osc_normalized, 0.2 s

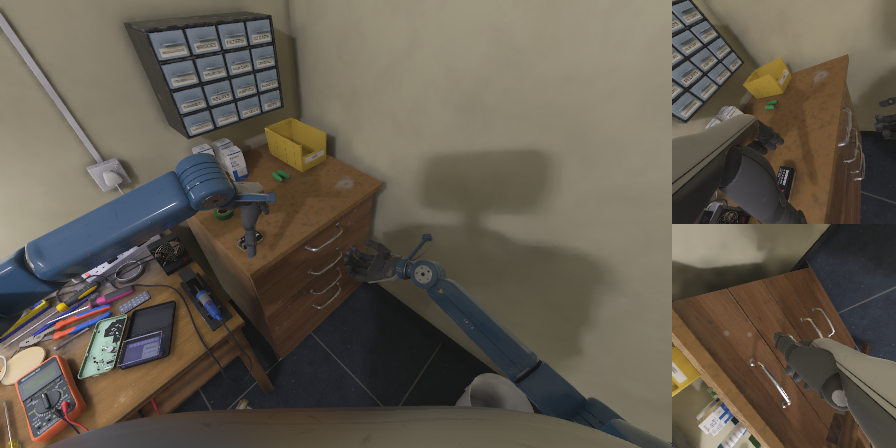R 740 -57 77, 45 86 25, 32 11 -94, 0, tips 91 136 113, 33 114 149, 7 120 158, -19 111 150, -45 97 129. L 668 212 222, 0 0 -100, -100 0 0, 136, tips 21 15 175, 30 -148 177, 6 -149 178, -18 -150 173, -40 -147 146. Camera 139 -1 749, 72 -1 -69, -2 -100 0

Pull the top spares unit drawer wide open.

[0.059, 0.021, -0.018, 0.193, 0.086, -0.116, 1.00, 0.000, 0.000, 0.000, 0.000, 0.000, 0.000, 0.000, 0.000, 0.000, 0.000, 0.000, 0.000, 0.000, 0.000, 0.000, 0.000, 0.002, -0.001, 0.000, 0.000, 0.000, -1.00, 0.000, 0.000, 0.000, 0.000, 0.000, 0.000, 0.000, 0.000, 0.000, 0.000, 0.000, 0.000, 0.000, 0.000, 0.000]
